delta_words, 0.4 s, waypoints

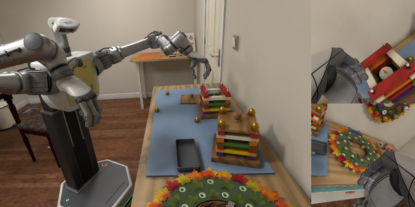R -237 298 567, 0 100 0, 79 0 -62, 30, tips 15 28 134, 25 73 135, 7 74 135, -11 74 132. L 220 350 1079, 1 100 0, -99 1 10, 37, tips 14 -24 134, 25 -78 136, 6 -78 135, -12 -78 131. Base. Camera 558, -3 42 91, 100 8 0

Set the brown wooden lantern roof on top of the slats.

R right 0 tipaway 0 open 1t500500500i500500500 L left 17 down 50 away 101 cw 2 close 1t500500500i500500500m500500500r500500500 B500500500
